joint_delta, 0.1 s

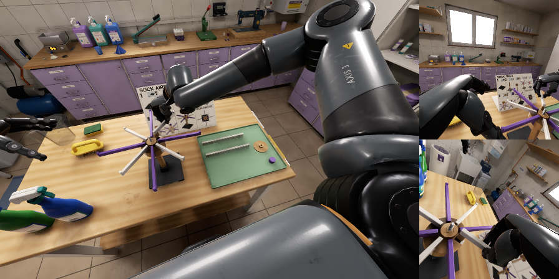R joints 102 53 -109 108 71 -29 51, 602 -3 287, -1 1 -100, 76 65 0, 5, tips 17 36 123, 24 57 125, 6 57 124, -14 43 57. L joints -6 72 17 114 107 -52 18, 538 333 379, 7 -69 -72, -99 7 -16, 96, tips 17 13 122, 29 -106 123, 6 -107 125, -18 -107 121. Torso joints 847. Base. Head -20 52. Camera 121 -26 715, 58 -21 -78, -34 -94 0

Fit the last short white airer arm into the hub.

R488497500495495512497495t501513495i499491497m500495498r500500500 L499500500501500500501500 B500500500
